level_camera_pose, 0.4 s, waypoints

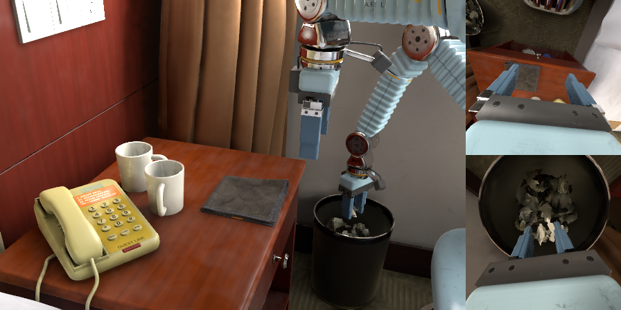R 354 730 1118, 0 100 0, -81 0 -59, 42. L 137 306 686, 0 100 0, -32 0 -95, 94. Camera 1007, 0 44 90, 100 -1 0
R588682530500600500419500441042 L534577422500600500468500405094

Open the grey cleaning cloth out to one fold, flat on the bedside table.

R588684530500600500419501441080
